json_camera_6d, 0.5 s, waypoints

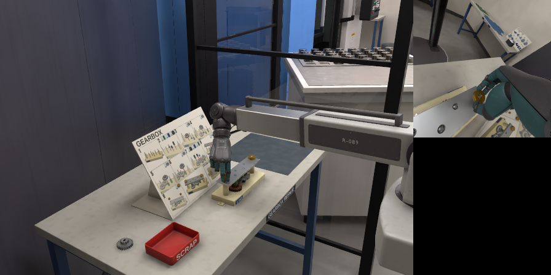R 68 138 1394, 2 92 40, -7 40 -91, 24, tips 15 27 122, 24 67 123, 6 66 123, -8 29 64, -17 31 56. Base. Camera 778, -3 -92 -39
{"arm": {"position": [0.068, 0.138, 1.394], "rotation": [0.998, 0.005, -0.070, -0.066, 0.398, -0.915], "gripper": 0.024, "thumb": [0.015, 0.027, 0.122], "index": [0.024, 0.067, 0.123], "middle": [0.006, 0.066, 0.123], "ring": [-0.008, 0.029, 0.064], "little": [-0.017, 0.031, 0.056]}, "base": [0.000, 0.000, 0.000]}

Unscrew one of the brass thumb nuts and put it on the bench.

{"arm": {"position": [0.068, 0.137, 1.394], "rotation": [0.994, -0.074, 0.082, 0.105, 0.387, -0.916], "gripper": 0.009, "thumb": [0.015, 0.038, 0.118], "index": [0.023, 0.062, 0.122], "middle": [0.006, 0.059, 0.120], "ring": [-0.009, 0.029, 0.063], "little": [-0.017, 0.031, 0.058]}, "base": [0.000, 0.000, 0.000]}
